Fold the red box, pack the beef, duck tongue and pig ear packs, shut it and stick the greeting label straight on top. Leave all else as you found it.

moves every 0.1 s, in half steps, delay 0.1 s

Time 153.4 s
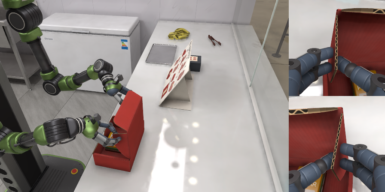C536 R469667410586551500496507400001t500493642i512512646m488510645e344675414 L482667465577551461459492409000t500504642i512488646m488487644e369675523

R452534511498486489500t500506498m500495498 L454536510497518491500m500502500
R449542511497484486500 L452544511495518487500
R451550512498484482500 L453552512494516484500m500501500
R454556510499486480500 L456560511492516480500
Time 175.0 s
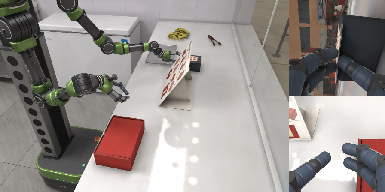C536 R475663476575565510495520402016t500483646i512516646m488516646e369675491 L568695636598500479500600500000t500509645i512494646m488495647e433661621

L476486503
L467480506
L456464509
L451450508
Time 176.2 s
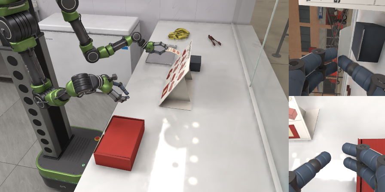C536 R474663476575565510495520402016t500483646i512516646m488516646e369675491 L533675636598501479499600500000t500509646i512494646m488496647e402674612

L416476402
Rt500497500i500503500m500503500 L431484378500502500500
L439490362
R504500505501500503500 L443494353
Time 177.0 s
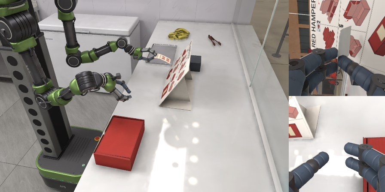C536 R479664481568572513492524403022t500480646i512519646m488519646e375675489 L513672595598502479498600500000t500509646i512494646m488496647e376676604

R563504574519504540500 L444496351
R562504576520504538500 L444496351
R560504575520504538500 L444494351500502500500
R560504575520504538500 L444494351
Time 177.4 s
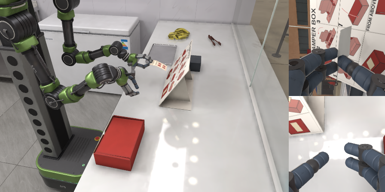C536 R489665493552583519484532407022t500480646i512519646m488519646e388671488 L505671571598503479497600501000t500509646i512494646m488496647e372675608

R562506573520504538500 L444496351501502503500
R563506574520504538500 L444496351
R561506570520504538500 L444496351t500495498i500501500
R556504567518504534500 L445496354
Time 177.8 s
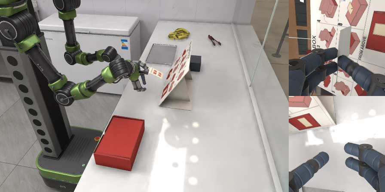C536 R499667505533590528474537411022t500480646i512519646m488519646e402666488 L497671547598504478496600501000t500509646i512493646m488496647e378676610

R543502554515504527500 L451494373
R531502540511502520500 L460496398
L473496436499502502500
R507500512
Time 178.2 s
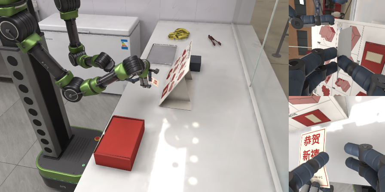C536 R504668512522592533468539414022t500480646i512519646m488519646e410662490 L491670529597504478496600501000t500509646i512493647m488496647e385676605

L492498487
hold
R499498502
hold
hold
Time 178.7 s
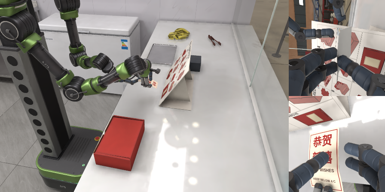C536 R505667513521592534468539414022t500480646i512519646m488519646e410661490 L490670528597505478495600501000t500509646i512493647m488496647e385676604

B499495500
B498485500
R497498498500500500500 B497474500
L496498492 B495464500
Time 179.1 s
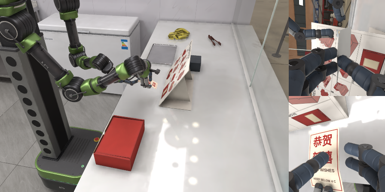C536 R503667509521592533468539414022t500480646i512519646m488519646e408661484 L489670524597505477495600500000t500509646i512493647m488496647e383676599

L496498492503500499500 B494455499
B493448499
B492442500
B491437500
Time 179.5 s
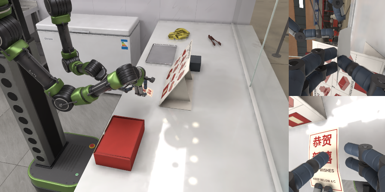C536 R495668487521592534468539414022t500480646i512519646m488519646e400661464 L480670502597505477495600501000t500509646i512493647m488496647e375676579

B491434500
B491432499
B491433499
B492435499
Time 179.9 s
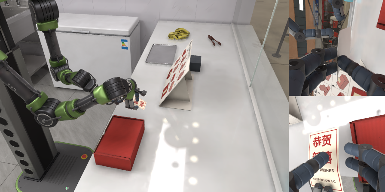C536 R484667459521592534467539414022t500480646i512519646m488519646e390661437 L470670474597505477495600502000t500509646i512493647m488496647e365676551

B492440500
B493445500
B493452500
B495460499
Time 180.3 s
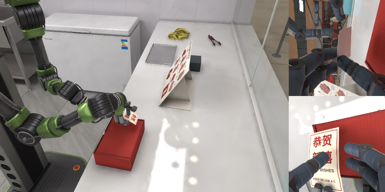C536 R476667436521592534467539414022t500480646i512519646m488519646e381661414 L461670451597505477495600502000t500509646i512493647m488496647e356676529

Li500503499m500503499 B496470499
B497481500
L501500506 B499491500
hold
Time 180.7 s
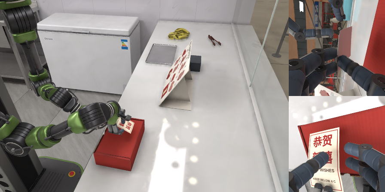C536 R472667427521592534467539414022t500480646i512519646m488519646e378661405 L458670442597505477495600502000t500509646i512493647m488496647e353676520

hold
hold
hold
R496500499 L495508497500502500500
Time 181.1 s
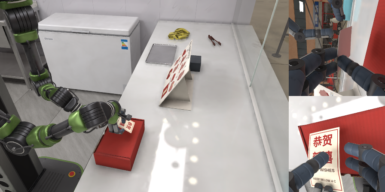C536 R473667428521592534467539414022t500480646i512519646m488519646e378661405 L458670443597505477495600502000t500509646i512493647m488496647e353676520

R497502501497500501500 L494520498501504503500
R498506506495500504500 L494538501501506506500
R497510508492498504500 L493550500503508507500
R496516509488498507500 L493556500502508511500
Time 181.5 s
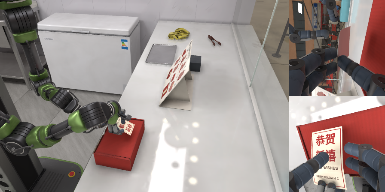C536 R472668428520593532467537413022t500480646i512519646m488519646e378661406 L458675443596507475493600502000t500509646i512493647m488496647e352676521

R494520508486498507500 L492554497504508515500
R495524511483498508500 L494544498506506523500
R493528514482498509500 L496532499510504531500
R494532515479498510500 L498522499511502537500
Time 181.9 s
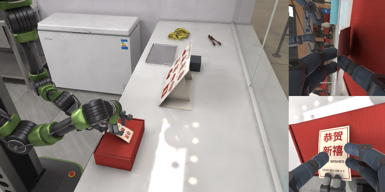C536 R472672430516596524467528410022t500480646i512519646m488519646e379661408 L457683442594519472482598506000t500509646i512493647m488496647e353676521

R494532515478498511500 L500518500513500538500
R494532515478498511500 L498512499511500537500
R493532514478498511500 L498508499511500537500
R493532514478496511500 L498506499511500537500
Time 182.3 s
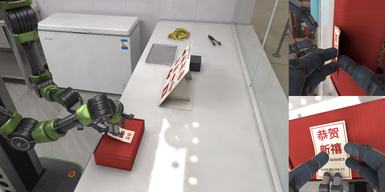C536 R471678432510599512466515407022t500480646i512519646m488519646e380660411 L457686442588539473463592512000t500509646i512493647m488496647e358676515

R493534517479496510500 L500504500511500537500
R494540530484498509500
R495548540 L500502500504500515500
R494548537496500502500 L497500501503500507500
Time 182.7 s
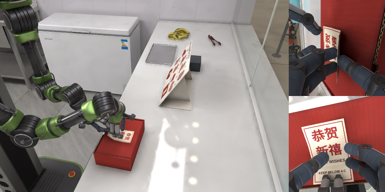C536 R470684435504600503467504406022t500480646i512519646m488519646e381660414 L457688442581553475449585516000t500509646i512493647m488496647e363675510

R495542525
R497536512
R499530504 Lt500496498i500502499m500502499
R499524502 L500498500t500499500i500501500m500501500
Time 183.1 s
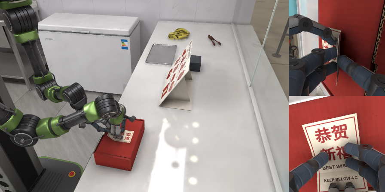C536 R470690438504600502467504406022t500480646i512519646m488519646e379661416 L457688442580555476448584516000t500509646i512493647m488496647e364675509

R499520502 L501494498t500501500i500499500m500499500
R499522502 Lt500502500i500497500m500498500
R499526502i500501501m500501501 L503494499t500503499i500496500m500496500
L503494499t500503499i500495500m500495500
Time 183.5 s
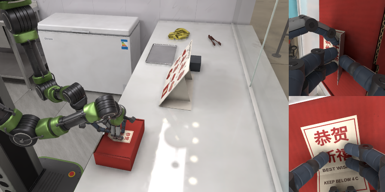C536 R470691439505600502467504406022t500480645i512519646m488519645e379661416 L457687442580554476448584516003t500513646i512491647m488494647e365675509

Rm500500502 L504494501t500507499i500493500m500489500
Ri500501502 L504494501t500506499m500491499
L503494499t500504499i500497500m500495499
Rt500499500 L499492502t500505499i500496500m500495500
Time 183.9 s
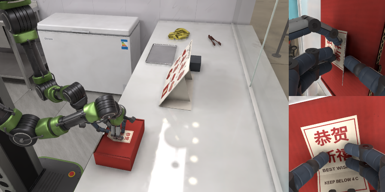C536 R470691438505600502467504406022t500480645i512518646m488519646e379660416 L457686442580554476448584516018t500520646i512485647m488485647e365674508

Rm500501503 L495492504t500504499
L492490504i500497500m500497500
L488488507
Ri500502503 L486486507t500497499
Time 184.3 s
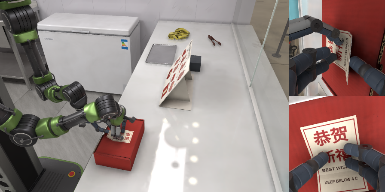C536 R470691438504600502467503406022t500479645i512518646m488518646e380660416 L457685442580554476448584516028t500527646i512482647m488482647e365675508

Ri500503503m500502503 L483484508t500495499
L480484508t500493498
Rm500503503 L478484507t500491498
Rt500501500i500504503 L477484509t500490497
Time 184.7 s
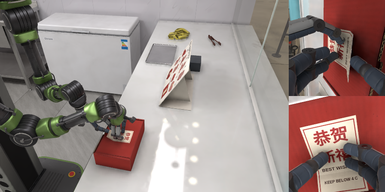C536 R470691438504600501467503406022t500479645i512518646m488518646e379661416 L456684442581554476449584516029t500527647i512482647m488481647e364675509

L476482508t500490497
Rm500503503 L484486506t500497500
Ri500504502m500503503 L491490503t500500501
Ri500504502 Lt500501501
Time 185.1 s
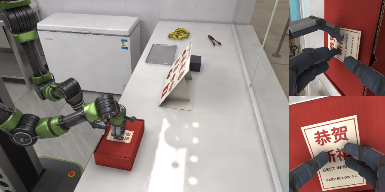C536 R470691438505600501467503406021t500480645i512518647m488519647e380660416 L452681443580554476448584516020t500519645i512482647m488481647e363675510

hold
Ri500505502
Rm500504503
hold
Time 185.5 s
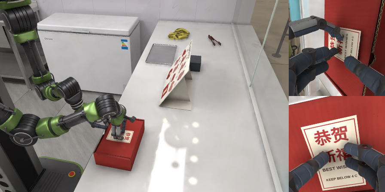C536 R470691439504600501467503406021t500480645i512518647m488519647e380660416 L452681444580554476448584516020t500519645i512482647m488481647e363675510

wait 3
L504502501
L506502502
Ri500506501m500504502
hold
